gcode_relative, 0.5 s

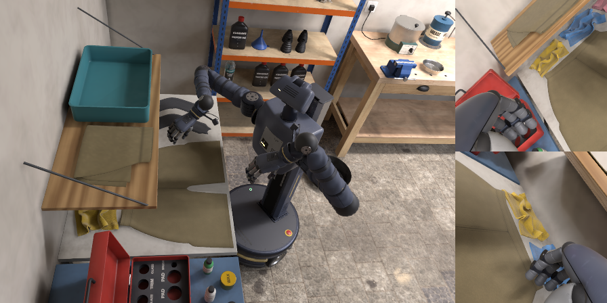R 454 -279 942, 24 -14 -96, 96 20 21, 50, tips 15 15 124, 21 79 126, 4 80 125, -12 80 122, -28 82 109. L 439 244 1224, 0 0 -100, -81 59 0, 49, tips 15 -15 124, 21 -78 125, 4 -80 125, -12 -80 122, -28 -82 109. Base. Camera 1113 750 2204, -47 -49 -73, -80 58 13

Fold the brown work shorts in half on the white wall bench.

T1 G91 G1 X14.6 Y-10.3 Z-21.4 A-2.9 B-3.1 C3.8 S50.4
T2 G91 G1 X-19.5 Y-76.4 Z-55.0 A0.1 B0.0 C-8.8 S49.8
